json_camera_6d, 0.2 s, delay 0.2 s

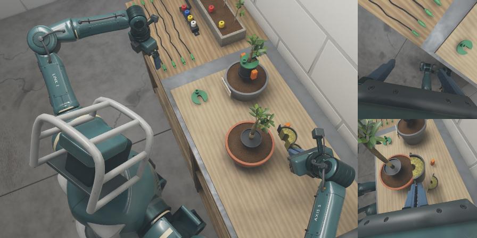R 357 103 923, -12 -14 98, 95 -32 7, 4. L -122 -241 1167, 9 46 88, 69 61 -39, 110. Base. Camera 1922, -9 -46 -88
{"right": {"position": [0.357, 0.103, 0.923], "rotation": [-0.303, -0.938, -0.165, 0.946, -0.318, 0.069], "gripper": 0.004}, "left": {"position": [-0.122, -0.241, 1.167], "rotation": [0.721, -0.641, 0.261, 0.687, 0.614, -0.390], "gripper": 0.110}, "base": [0.000, 0.000, 0.000]}

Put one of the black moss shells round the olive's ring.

{"right": {"position": [0.301, 0.091, 0.940], "rotation": [-0.336, -0.924, -0.181, 0.930, -0.356, 0.095], "gripper": 0.000}, "left": {"position": [-0.122, -0.241, 1.168], "rotation": [0.722, -0.641, 0.261, 0.686, 0.614, -0.390], "gripper": 0.110}, "base": [0.000, 0.000, 0.000]}
